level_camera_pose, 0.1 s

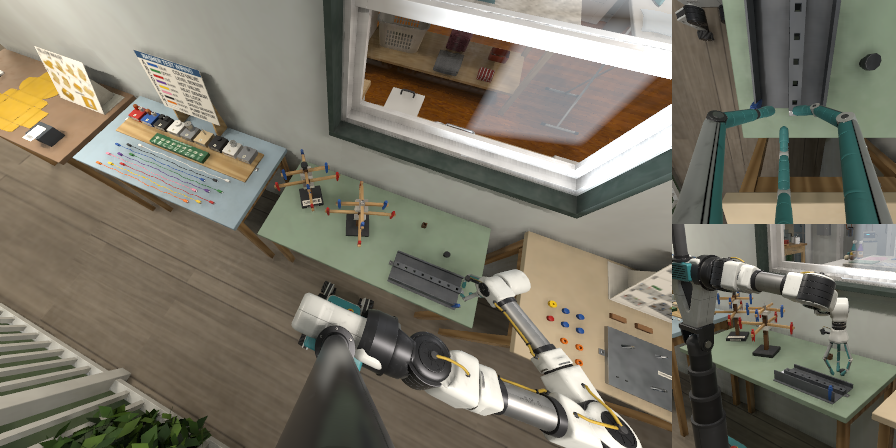R 584 1063 106, 0 100 0, 81 0 59, 31, tips 0 -23 200, 19 11 200, -19 11 200. Base. Camera 1180, -1 92 38, 100 1 0
R646766277500600500581500559031t500500500i500500500m500500500 B500500500

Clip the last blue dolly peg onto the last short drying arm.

R646766276500600500581500559031
